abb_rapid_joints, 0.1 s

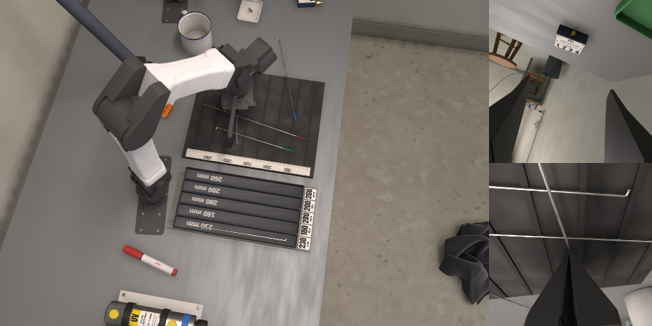R joints 45 3 122 43 76 -44, 254 -85 25, -3 32 -95, -100 -3 3, 0. L joints -3 -41 139 37 87 9, 301 296 123, 72 -2 -70, -12 98 -15, 75. Camera 303 -595 1032, -2 35 -94, 100 4 -1
T_ROB_R: MoveAbsJ [45.4,2.6,121.8,43.3,75.5,-44.4], vmax, fine, tool0;
T_ROB_R: g_MoveTo 0.5;
T_ROB_L: MoveAbsJ [-3.0,-41.3,138.6,37.0,86.8,8.9], vmax, fine, tool0;
T_ROB_L: g_MoveTo 75.0;

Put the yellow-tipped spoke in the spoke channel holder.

T_ROB_R: MoveAbsJ [41.6,-4.3,121.5,47.0,78.3,-35.2], vmax, fine, tool0;
T_ROB_R: g_MoveTo 0.0;
